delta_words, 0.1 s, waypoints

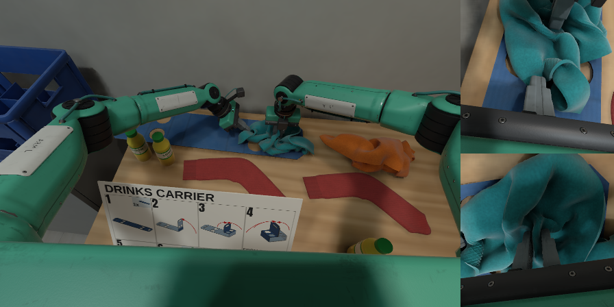R 177 656 528, 1 100 1, 99 -1 -11, 13. L 63 660 556, 67 74 -6, -10 1 -99, 0. Base. Camera 682, 0 83 56, 100 0 0

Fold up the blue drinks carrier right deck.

R up 3 near 1 cw 1 close 7 L down 10 near 1 tipnear 1 cw 1 tipleft 1 B500500500
